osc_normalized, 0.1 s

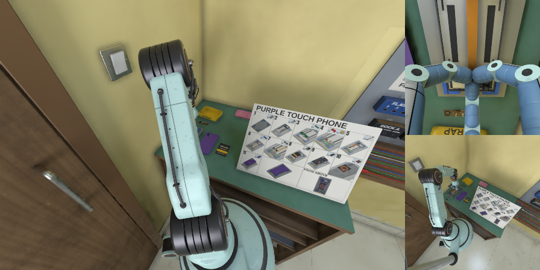R -40 -529 35, 2 4 -100, 47 -88 -3, 2, tips 0 -9 133, 8 4 133, -8 4 133. Base. Head -97 43. Camera -26 128 599, -9 -73 -68, -99 13 0

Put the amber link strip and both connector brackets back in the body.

[0.000, 0.001, -0.009, 0.000, 0.000, 0.000, 1.00, 0.000, 0.000, 0.000, 0.000, 0.000, 0.000, 0.000, 0.000, 0.000, 0.000, 0.000, 0.000, 0.000, 0.000]
